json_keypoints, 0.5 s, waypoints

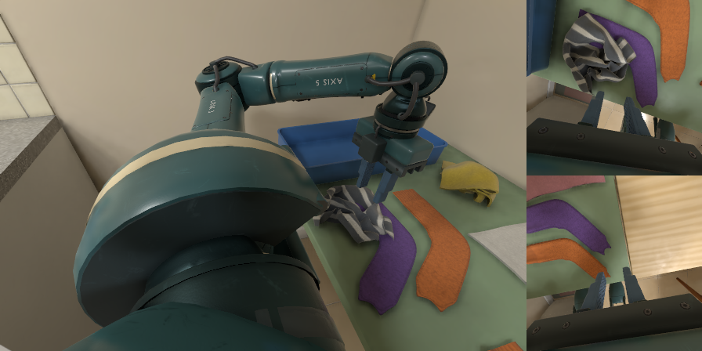R 388 -201 202, -1 0 -100, 0 -100 0, 30. L 334 363 145, -1 1 -100, 14 -99 -1, 35. Base. Head 75 38. Camera 52 83 445, 21 76 -62, 97 -26 0
{"right": {"points": [389.2, -201.1, 322.1, 388.3, -176.0, 202.2, 388.1, -225.7, 202.1]}, "left": {"points": [335.9, 361.9, 264.9, 338.0, 336.1, 144.6, 330.7, 390.2, 145.2]}, "base": [0.0, 0.0, 0.000], "head": [1.307, 0.665]}

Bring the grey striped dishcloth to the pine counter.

{"right": {"points": [389.0, -200.9, 322.2, 388.1, -176.0, 202.3, 388.0, -225.6, 202.2]}, "left": {"points": [308.2, 406.6, 243.0, 311.2, 381.0, 122.7, 300.8, 434.6, 123.4]}, "head": [1.304, 0.665]}
